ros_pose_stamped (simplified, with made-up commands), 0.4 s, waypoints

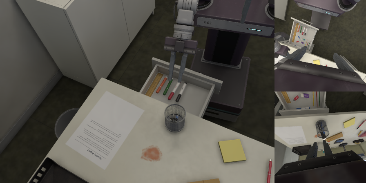R 561 -166 456, 72 3 -70, -4 100 0, 24. L 401 71 634, 0 0 -100, 0 100 0, 110. Camera 1067 -46 1219, -46 -26 -85, -33 94 -11
right_pose: {position: {x: 0.5613, y: -0.1665, z: 0.4556}, orientation: {x: -0.020, y: 0.921, z: 0.008, w: 0.389}}
right_gripper: {position: 0.0241}
left_pose: {position: {x: 0.4012, y: 0.0710, z: 0.6341}, orientation: {x: 0.000, y: -1.000, z: 0.000, w: 0.001}}
left_gripper: {position: 0.1100}

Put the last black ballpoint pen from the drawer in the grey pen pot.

finished: true
